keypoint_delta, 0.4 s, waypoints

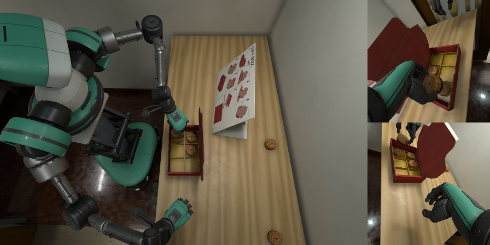R -52 829 -17, 0 100 0, 67 0 74, 20, tips 15 29 124, 21 64 125, 4 64 125, -13 65 122, -27 67 109. L -60 847 324, -2 100 -1, -66 -1 76, 34, tips 15 -13 124, 15 -80 125, 6 -45 63, -10 -43 56, -22 -42 51. Base. Camera 1758, -3 92 40, 100 3 0

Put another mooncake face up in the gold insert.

R500499500497501497503501503t500499500i500500500m500500500r500500500l500500500 L508510437510500487487499507t500488499i501512499m500500500r500500500l500500500 B500500500
